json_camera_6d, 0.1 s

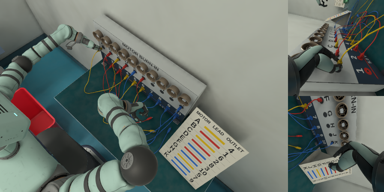R -3 97 817, 39 73 57, 69 -64 35, 12, tips 13 22 104, 13 57 105, 6 36 62. L -277 -288 1133, 50 12 86, -77 -39 50, 1, tips 13 -30 104, 15 -49 105, 5 -38 53. Base. Camera 1075, 4 -45 -89
{"right": {"position": [-0.003, 0.097, 0.817], "rotation": [-0.615, -0.255, 0.746, 0.688, -0.637, 0.348], "gripper": 0.012, "thumb": [0.013, 0.022, 0.104], "index": [0.013, 0.057, 0.105], "middle": [0.006, 0.036, 0.062]}, "left": {"position": [-0.277, -0.288, 1.133], "rotation": [-0.389, 0.915, 0.103, -0.773, -0.385, 0.503], "gripper": 0.001, "thumb": [0.013, -0.030, 0.104], "index": [0.015, -0.049, 0.105], "middle": [0.005, -0.038, 0.053]}, "base": [0.000, 0.000, 0.000]}

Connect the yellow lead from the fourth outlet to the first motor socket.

{"right": {"position": [-0.003, 0.097, 0.818], "rotation": [-0.615, -0.256, 0.746, 0.688, -0.637, 0.349], "gripper": 0.012, "thumb": [0.012, 0.022, 0.104], "index": [0.013, 0.057, 0.105], "middle": [0.006, 0.037, 0.062]}, "left": {"position": [-0.275, -0.290, 1.134], "rotation": [-0.389, 0.916, 0.103, -0.774, -0.385, 0.503], "gripper": 0.000, "thumb": [0.017, -0.051, 0.095], "index": [0.017, -0.028, 0.095], "middle": [0.005, -0.037, 0.054]}, "base": [0.000, 0.000, 0.000]}
